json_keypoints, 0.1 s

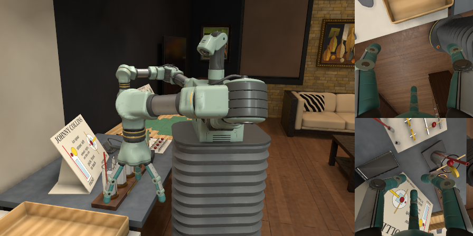R 452 -452 261, -1 0 -100, -37 93 0, 37, tips 0 -27 147, 23 13 147, -23 13 147. L 320 438 272, 0 0 -100, 0 -100 0, 142, tips 0 82 147, 71 -41 147, -71 -41 147. Base. Camera 251 1141 670, -6 -96 -26, -100 6 1
{"right": {"points": [452.7, -452.1, 381.0, 462.1, -478.9, 260.9, 441.1, -425.5, 261.1], "thumb": [0.0, -27.3, 147.0], "index": [22.8, 13.0, 146.7], "middle": [-23.0, 13.2, 146.8]}, "left": {"points": [319.8, 438.5, 392.0, 319.6, 357.2, 272.2, 319.5, 519.3, 271.9], "thumb": [0.0, 82.0, 146.6], "index": [71.1, -41.0, 146.5], "middle": [-71.1, -41.1, 146.5]}, "base": [0.0, 0.0, 0.000]}

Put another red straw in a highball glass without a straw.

{"right": {"points": [448.4, -529.8, 373.3, 456.7, -557.2, 253.2, 438.8, -502.3, 253.4], "index": [23.1, 13.2, 146.3], "middle": [-23.3, 13.4, 146.9]}, "left": {"points": [319.9, 438.4, 392.1, 319.6, 357.1, 272.2, 319.6, 519.2, 271.9]}}
